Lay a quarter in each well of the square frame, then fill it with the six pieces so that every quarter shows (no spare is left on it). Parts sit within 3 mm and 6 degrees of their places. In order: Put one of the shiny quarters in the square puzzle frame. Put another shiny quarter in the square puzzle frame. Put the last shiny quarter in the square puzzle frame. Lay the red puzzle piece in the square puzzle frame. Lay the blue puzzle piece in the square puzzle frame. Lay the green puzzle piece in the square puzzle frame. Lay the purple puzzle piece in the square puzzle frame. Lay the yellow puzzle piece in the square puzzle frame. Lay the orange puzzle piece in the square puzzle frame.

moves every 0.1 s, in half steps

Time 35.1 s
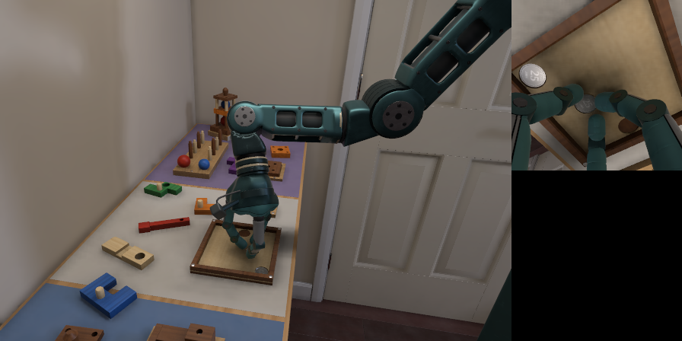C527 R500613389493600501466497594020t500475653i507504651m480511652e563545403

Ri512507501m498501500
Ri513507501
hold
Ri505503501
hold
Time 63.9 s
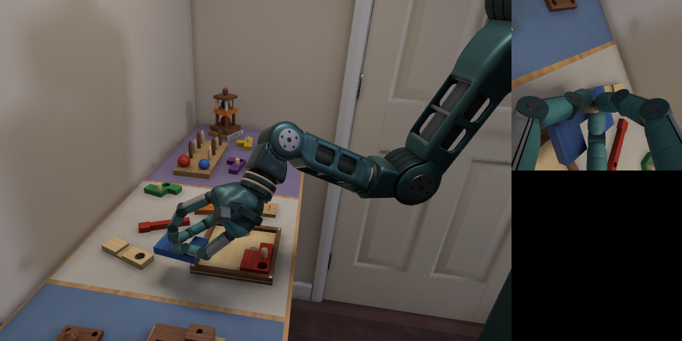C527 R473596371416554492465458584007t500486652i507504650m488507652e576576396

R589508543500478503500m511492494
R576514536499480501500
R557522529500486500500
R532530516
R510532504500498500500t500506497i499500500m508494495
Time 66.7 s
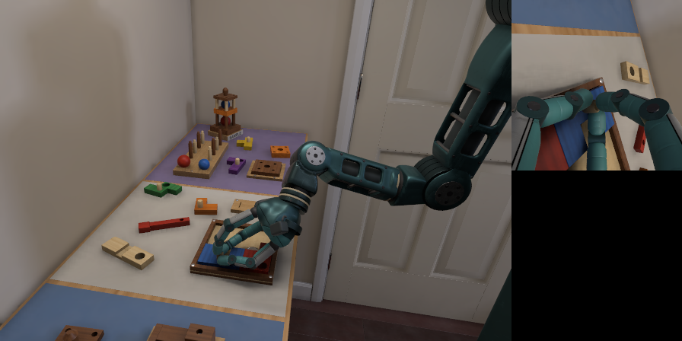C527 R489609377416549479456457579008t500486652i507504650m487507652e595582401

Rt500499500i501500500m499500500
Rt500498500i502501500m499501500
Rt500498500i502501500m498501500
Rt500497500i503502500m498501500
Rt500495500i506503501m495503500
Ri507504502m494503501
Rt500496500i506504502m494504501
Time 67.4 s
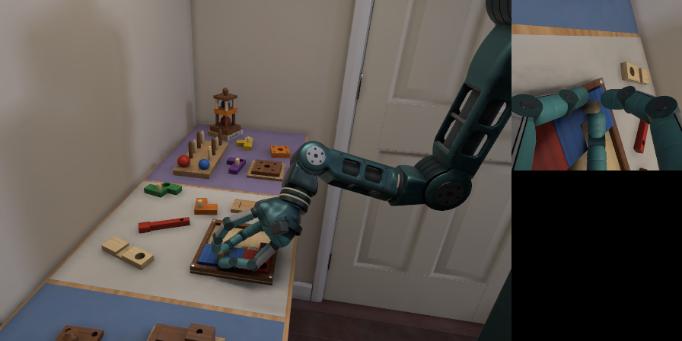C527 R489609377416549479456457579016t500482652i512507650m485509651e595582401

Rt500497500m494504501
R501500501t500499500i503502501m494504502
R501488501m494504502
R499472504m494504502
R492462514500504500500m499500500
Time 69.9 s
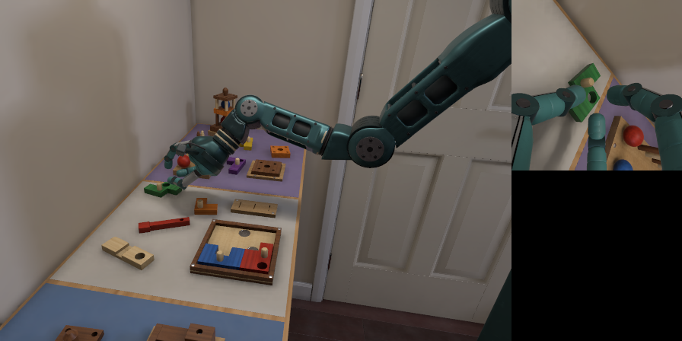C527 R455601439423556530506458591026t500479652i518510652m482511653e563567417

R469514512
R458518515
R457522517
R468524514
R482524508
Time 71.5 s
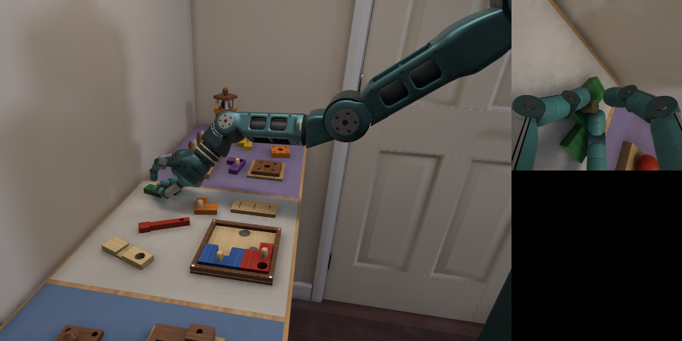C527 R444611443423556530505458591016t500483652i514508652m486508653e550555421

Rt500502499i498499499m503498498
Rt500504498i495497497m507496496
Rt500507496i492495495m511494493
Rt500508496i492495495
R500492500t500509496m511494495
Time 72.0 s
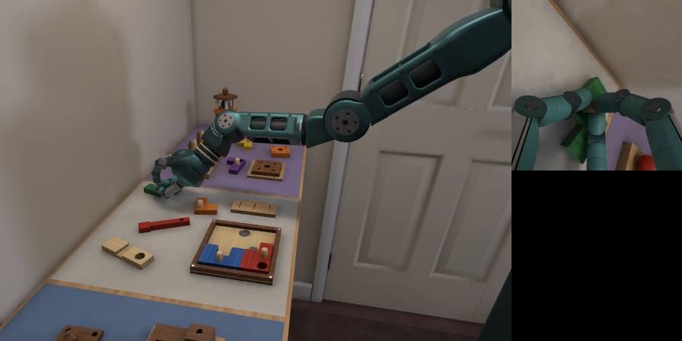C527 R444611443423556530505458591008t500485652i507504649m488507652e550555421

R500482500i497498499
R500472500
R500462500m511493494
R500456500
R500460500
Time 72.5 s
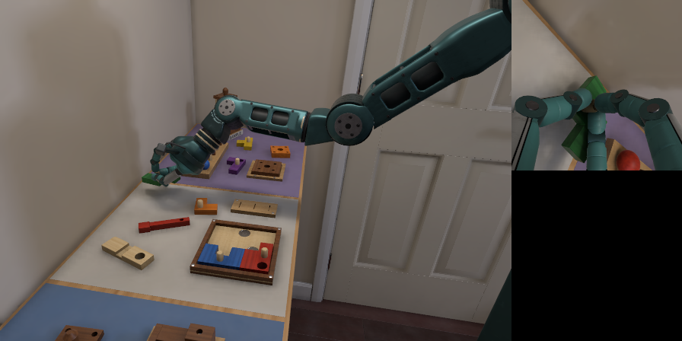C527 R444601443423556530505458591007t500485652i506504649m488507653e551557421

R501476501
hold
hold
hold
R507494501501508501500i498499499m510493494
R520488502501518501500m510492494
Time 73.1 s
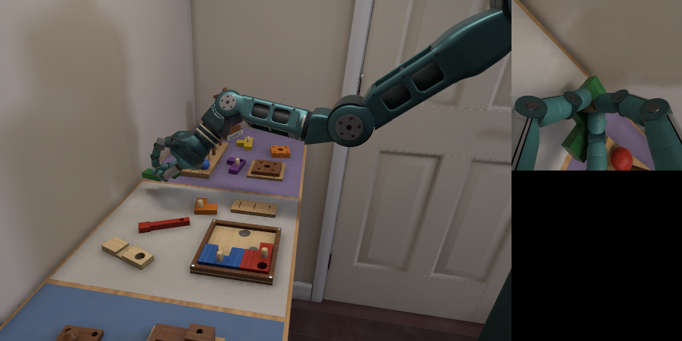C527 R444599444424556532508458591007t500485652i506504649m488507653e552558420

R537488502500530500500m510492494
R551490504500540500500m510492494
R561494505501550501500m510492494
R565496507501556501500m510492493
R567498508501558501500m510492493
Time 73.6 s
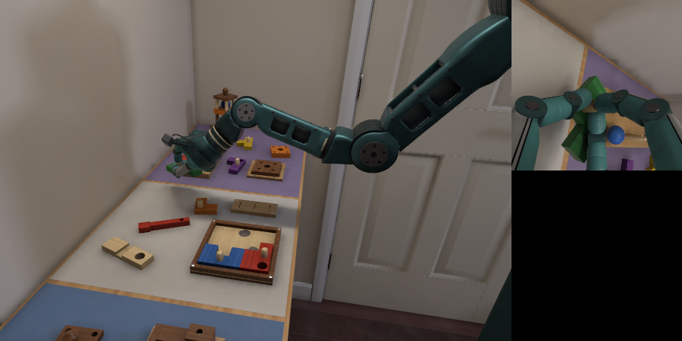C527 R457597446439555556538458583007t500485652i506504649m488507653e563569411

R565500509501558501500m510492494
R565504509501556501500m509492494
R567506511501556501500m509491494
R567512511503558500500m509491494
R563522509501556499500i499498499m509491494
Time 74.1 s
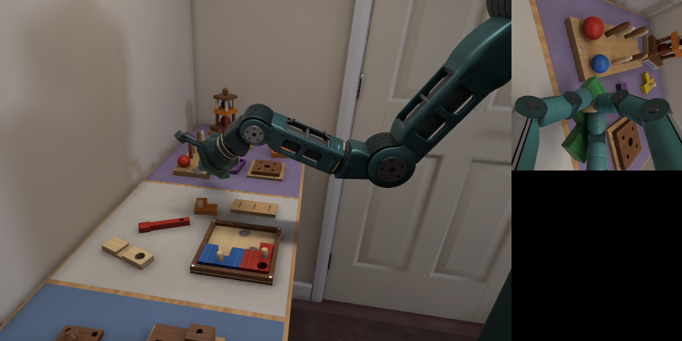C527 R478598450480554582577458547007t500485652i506504649m488507652e568572405

R548538507500544500500m509491494
R534550505501530501500m509491494
R520548502500516500500m509491494
R507540501m509491494
R500526500500500500500i499499500m509491494
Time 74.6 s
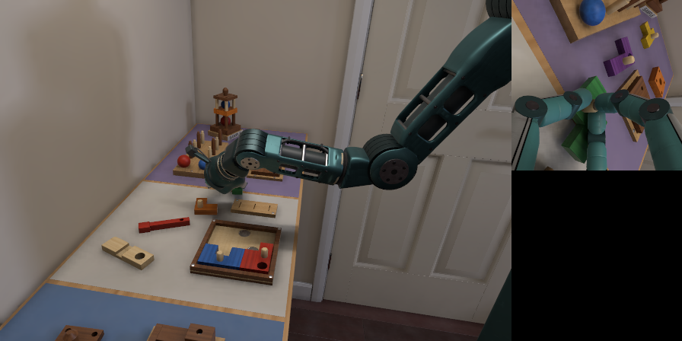C527 R487608451500554584587458527007t500485652i506504649m488507652e568572403

R500514500i499499500m509491494
R500506500m509491494
Rt500507497m507493496
Rt500502499i500499500m502498499
Rt500499500i501500500m499500500
Rt500498500i501501500m499501500
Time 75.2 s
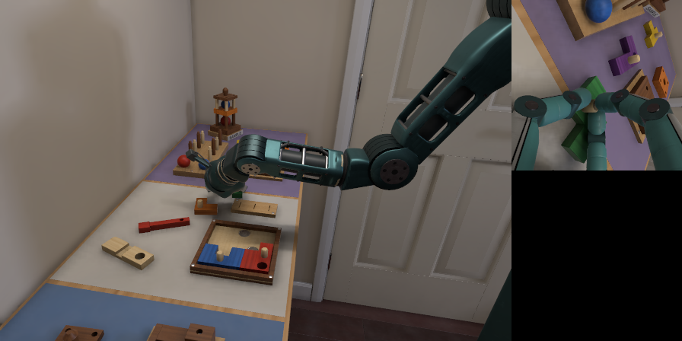C527 R487611451500553585586458527008t500485652i507504649m487507653e568572403

R500504500t500498500i502501500m499501500
Rt500497500i503502500m498501499
Rt500495500i504502500m497502499
Rt500494501m496502500
hold
Rt500499500m495503501
Rt500502499
Rt500502500m495503502
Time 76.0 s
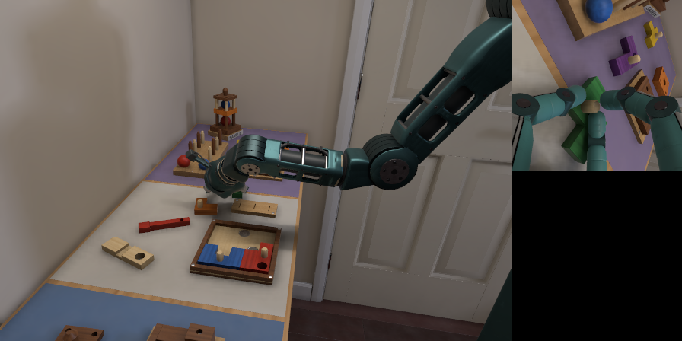C527 R487611451500553585586457527017t500480652i511506649m485509651e568572403

Rm495503502
hold
Rm495503502
R503502500t500497500i504502501m492505502
R503490500t500496500i507504502m489506502
R506480500499498501500t500496500i508505502m489506502
R504474501499490501500i506504502m495503501
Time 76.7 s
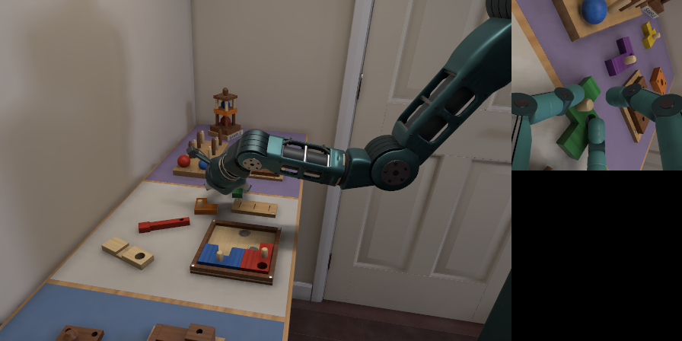C527 R487608451498554584586458529032t500476652i518510651m475515653e569573403

R504478501497478500500m502499500
R504488501497462500500i502501501m504498499
R507494501497446500500t500503500i499500501m504498499
R509498503497432497500t500501500i500500501
R510498504497424497500t500504498i495497498m506497497
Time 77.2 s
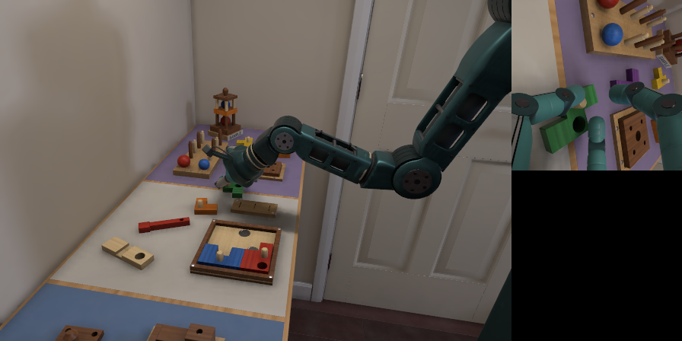C527 R488606451461557572562458566030t500478652i520511653m478513652e583578406

R509498505497420497500t500501500i499499500m502499500
R507496504497420497500t500502500i498499499m502499500
R504496504497418497500t500504499i495497498m504498499
R503496506497420497500t500499501i501500501m500500501
R503496508497428497500t500498501m500500501
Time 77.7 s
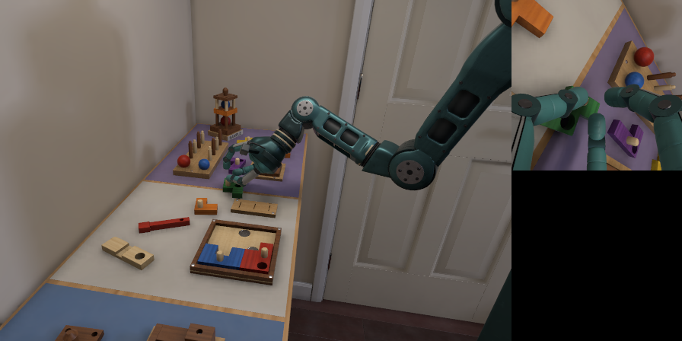C527 R489605451424560526500460592023t500480652i516509652m482510652e587579415

R503498508498436496500
R502498507498452496500
R500498506500468497500
R499500501500484497500
hold
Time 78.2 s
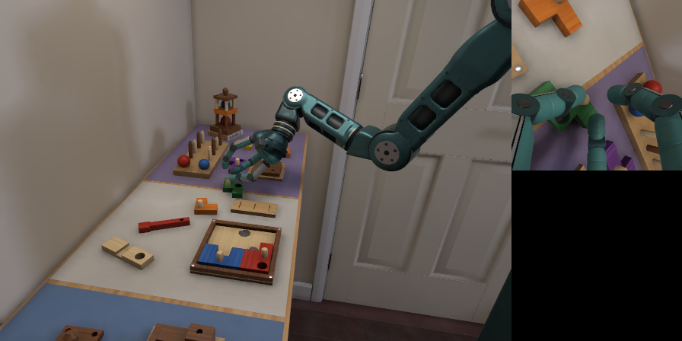C527 R489605452421562500469461587026t500479653i518511653m481511653e579573426

R500500500500500500500
hold
hold
R494512500501500499500
R489522500
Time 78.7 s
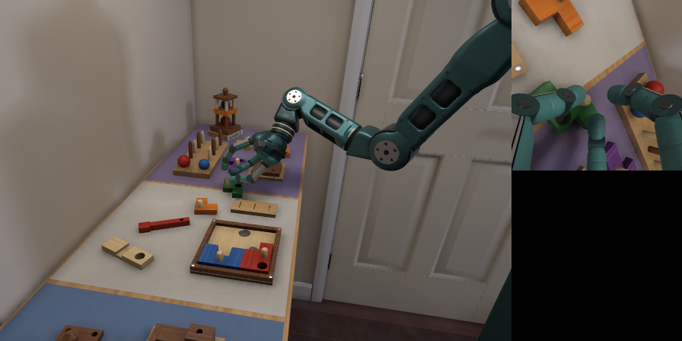C527 R489606452421562500469461587026t500479653i518511653m481511653e579573426

R486526500
R489524500
R494516500
R499506501501500501500
R500504500
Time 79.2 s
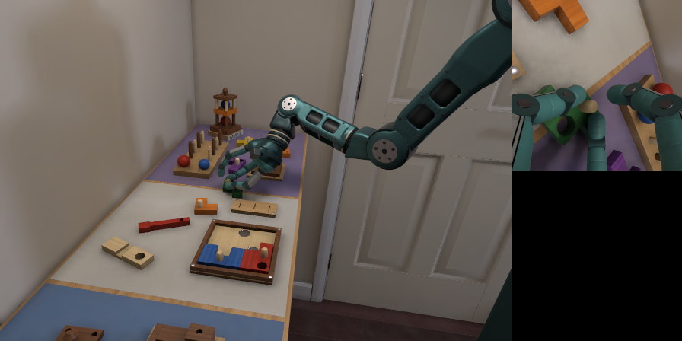C527 R487610452421561500469460586025t500479653i518511653m482510652e578573426

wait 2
Rt500503500i497498500m502499501
Rt500506500i495497500m504498501
hold
Rt500506500i495497500m505497500
Rt500503498i497498498m503498498
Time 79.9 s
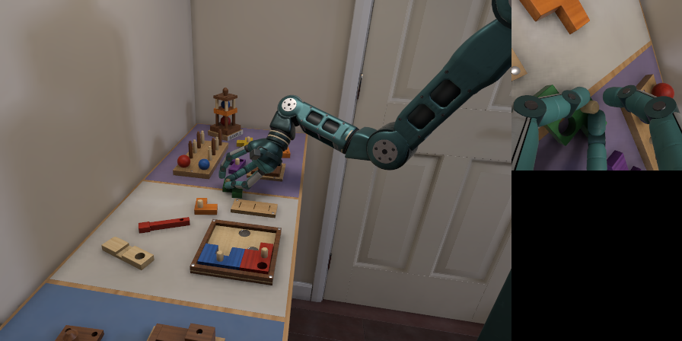C527 R487611452421561500469460586015t500483653i514508653m486508653e578573426

Rt500505497i494496496m506496496
Ri496498497
R500492500t500504498i499499499m504498498
R500482500
R500470500
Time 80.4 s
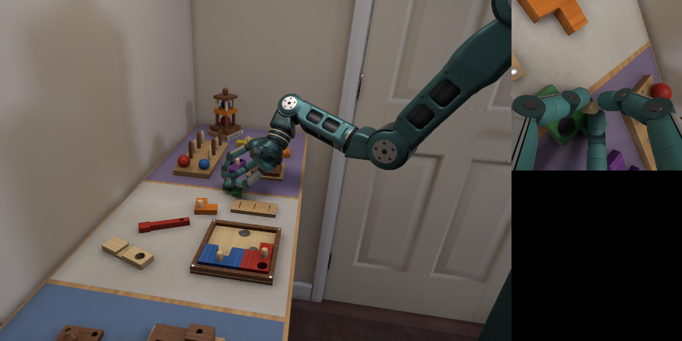C527 R487609452421562500469460586011t500483653i509505650m487507652e578573426

R500462500
R500458500
R499460501
R499474501
R500492500
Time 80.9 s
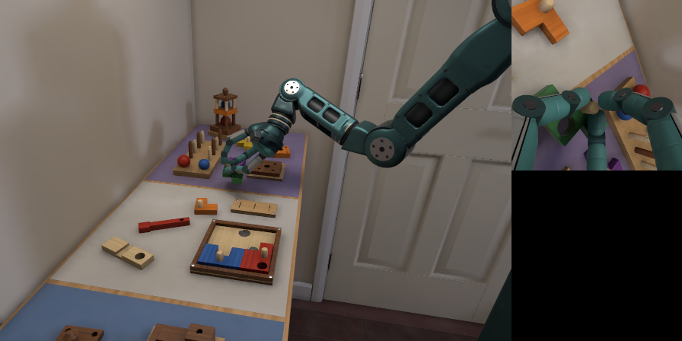C527 R487600452421562500469460586011t500483653i509505650m487507652e577572427

hold
hold
R503492491500506500500
R506486479500516500500
R509486462500530500500
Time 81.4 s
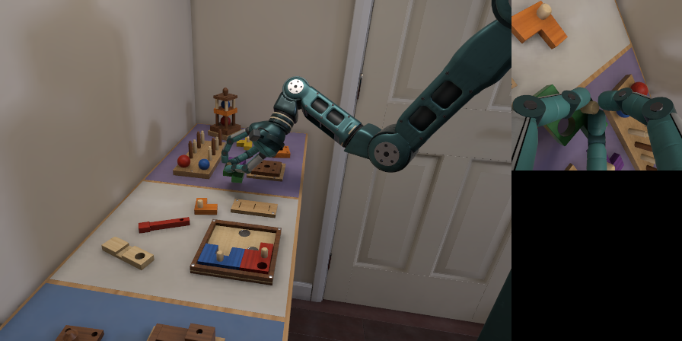C527 R487598449422562507477460589011t500483653i509505650m487507652e578573424

R513490446499542499500
R516492436499550499500
R516496430500554500500m502498499
R518498429499556501500
R516500430499558501500
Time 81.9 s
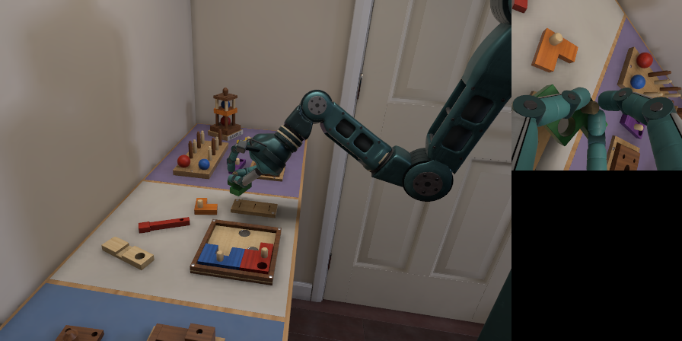C527 R492596432435562543521461589011t500484652i509505650m487507652e590580407

R516500430499558501500
R516500430499556501500m503497498
R518500432499556501500m503497498
R515500432499558501500m503497498
R515502432497558500500m503497499
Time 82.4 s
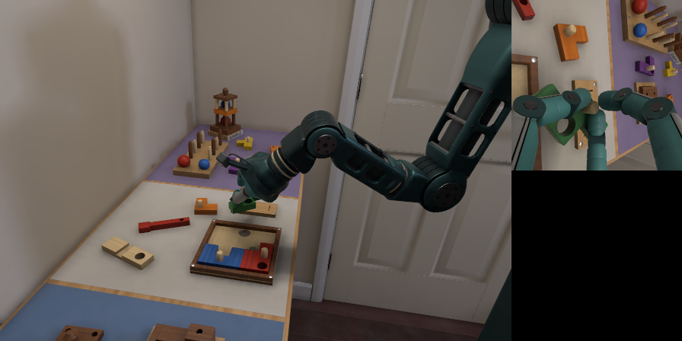C527 R498596414465562570565462566011t500484652i509505650m487507652e590580398

R515502432499558501500i499499500m503497499
R515502432499558501500t500505498i498499499m505496498
R515504434499556501500t500506498i497498499m506495497
R514512444499548501500t500507497i496498498m507495496
R510522457499538501500t500507497i496498498m508494496
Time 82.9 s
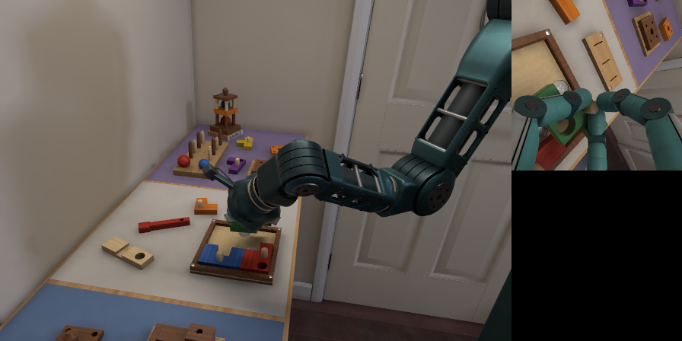C527 R503598397502563578589463528009t500485652i507504649m488507652e576575385

R506530479499522501500t500506497i498499498m507495496
R503532494t500505498i499499500m505496497
R501520501499500499500m505496497
R501506501i499499500m505496497
Ri498499499m505495497
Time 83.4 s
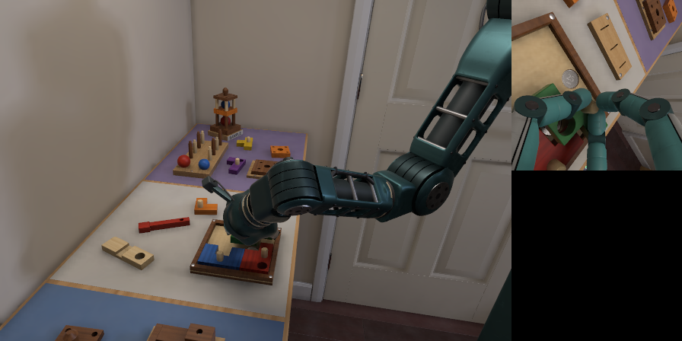C527 R504604396507563577590463522009t500485652i508504650m488507652e574573383

hold
R500502500m505495497
R500506500501498501500m505495497
R501508499503496503500m505495497
R503510500501496501500m505495497
R500508500m505495497
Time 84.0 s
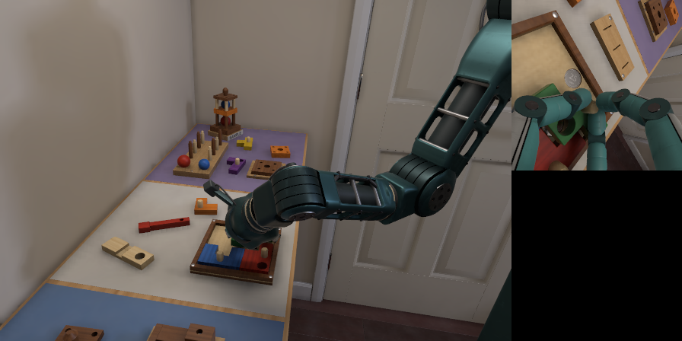C527 R504605396504562578590464524009t500485652i507504650m488507652e576574384

R500508500m505495497
R500508500i498499498m505495497
R501508499m505495497
R501508499m505495497
R504508496m505495497
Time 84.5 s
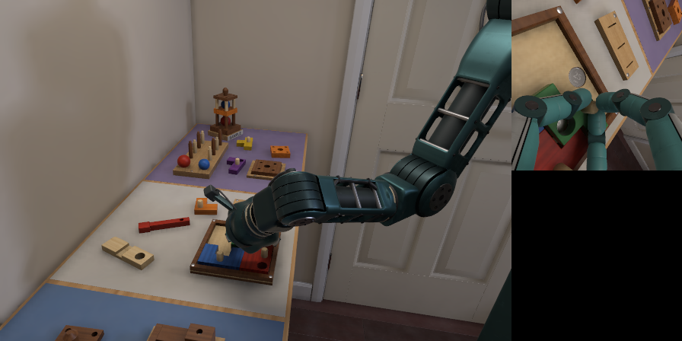C527 R504608395504562578590464524009t500485652i507504649m488507652e576574384

R505506494m505495497
R503508494m505495497
R501508499m505495497
R501506499i498499499m505495497
Rt500506497i497498498m506494496
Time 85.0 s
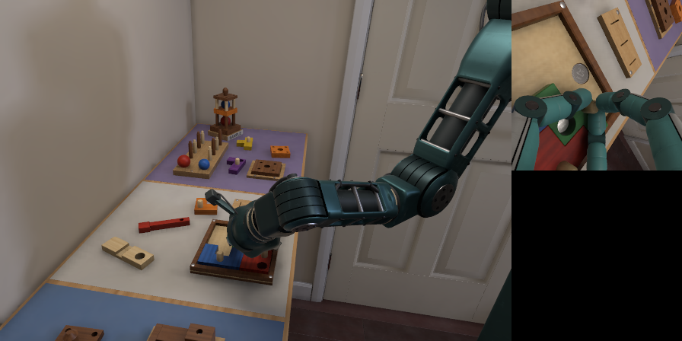C527 R505609395504562578590464524008t500485652i507504649m488507652e576574384

R501504499500500500500t500507497i495497498m507493496
Ri495497497m508493495
Rt500505498i496498498m506495497
Rt500502499i499499499m502498499
Rt500499500i501500500m499500500
Rt500498500i502501500m499501500
Rt500498500i502501500m498501500
Rt500497500i503502500m497502500
Rt500497500i503502500m495503500
Rt500497500m495503501
Rm494503502
Rm494504502
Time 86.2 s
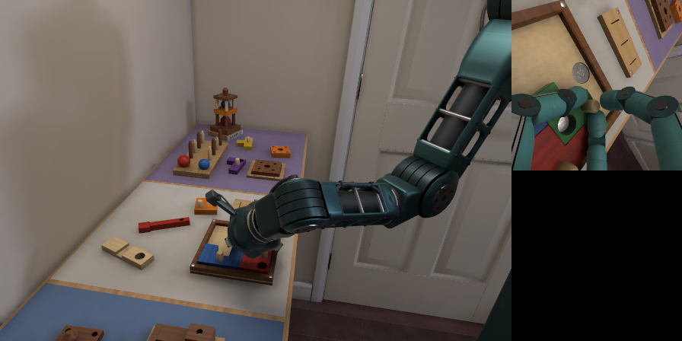C527 R505609394504562579590464524015t500480652i511506649m487508650e577574384

Rm493504503
Rm492504503
Rt500501500
Rm492505503
Rm491505504
hold
R503496500m490506504e503492503
R503484500e504480501
R501470501e501468501
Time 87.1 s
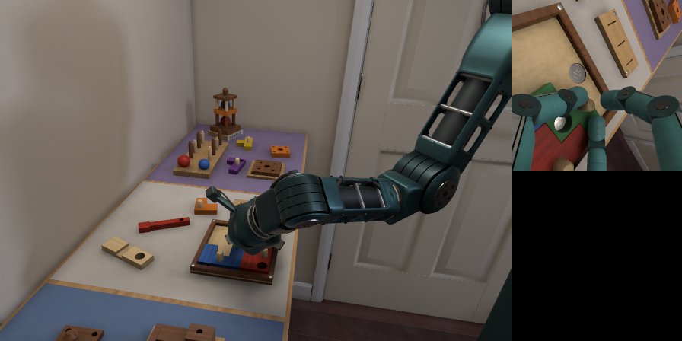C527 R505607394504562578590464524022t500481652i511507649m479512654e577572384

R500456500t500499500i502501501m501500500e500462500
R500450500i504502502m505497498e500460500
R500454500i505503503e500460500
R500460500e501460501
R500462500i503502502e501460501
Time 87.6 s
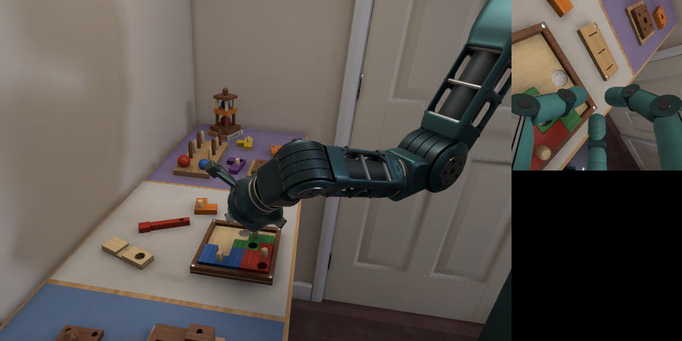C527 R505594394504562578590464524024t500480652i516509652m481511652e577562384

R500460500e500460500
R500460500e500460500
R500462500e501460501
R500460500e501460501
R500460500e501460501
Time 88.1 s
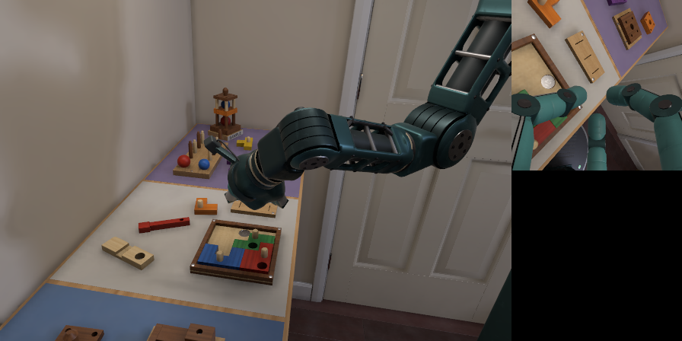C527 R505584394504562578590464524024t500480652i517510652m482511652e577550384

R500462500e501460501
R500472500e501460501
R500486500e501474501
hold
hold
